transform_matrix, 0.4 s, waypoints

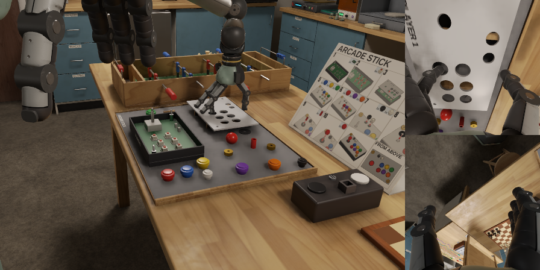R 493 -264 417, 0 0 -100, 0 100 0, 126, tips 0 -75 145, 23 74 147, 0 74 147, -23 74 147. L 479 600 51, 0 -1 -100, 82 57 0, 98, tips 0 59 145, 23 -103 129, 0 -57 147, -23 -101 131. Base. Camera 655 -545 507, -20 88 -44, 97 23 2
right matrix: -1.000 0.000 -0.002 0.493 0.000 1.000 -0.001 -0.264 0.002 -0.001 -1.000 0.417; gripper: 0.126; thumb: 0.000 -0.075 0.145; index: 0.023 0.074 0.147; middle: 0.000 0.074 0.147; ring: -0.023 0.074 0.147
left matrix: -0.569 0.822 -0.001 0.479 0.822 0.569 -0.008 0.600 -0.006 -0.005 -1.000 0.051; gripper: 0.098; thumb: 0.000 0.059 0.145; index: 0.023 -0.103 0.129; middle: 0.000 -0.057 0.147; ring: -0.023 -0.101 0.131
base: 0.000 0.000 0.000

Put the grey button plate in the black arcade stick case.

right matrix: -1.000 0.000 -0.001 0.493 0.000 1.000 -0.001 -0.265 0.001 -0.001 -1.000 0.417
left matrix: -0.570 0.822 -0.004 0.479 0.822 0.570 0.001 0.600 0.003 -0.003 -1.000 0.044; gripper: 0.099; middle: 0.000 -0.058 0.147; ring: -0.023 -0.103 0.129
